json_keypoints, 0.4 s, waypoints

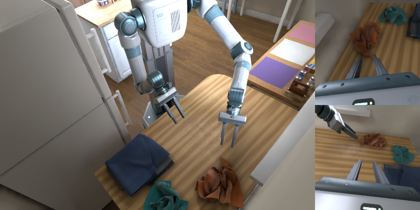R 550 -221 979, 71 11 -70, 15 -99 0, 45. L 776 -76 900, 42 -45 -79, -77 -64 -4, 42. Base. Camera 1108 -550 1882, -60 23 -76, 49 86 -12
{"right": {"points": [464.7, -234.2, 1062.4, 544.7, -189.3, 978.6, 554.4, -253.2, 978.4]}, "left": {"points": [726.0, -21.4, 994.0, 752.7, -95.8, 898.6, 800.1, -56.2, 901.0]}, "base": [0.0, 0.0, 0.000]}

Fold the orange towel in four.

{"right": {"points": [464.7, -234.1, 1060.4, 544.7, -189.1, 976.6, 554.4, -253.1, 976.5]}, "left": {"points": [751.0, 8.4, 959.5, 769.0, -85.1, 880.3, 822.8, -54.4, 880.4]}, "base": [-0.1, 0.0, 0.001]}
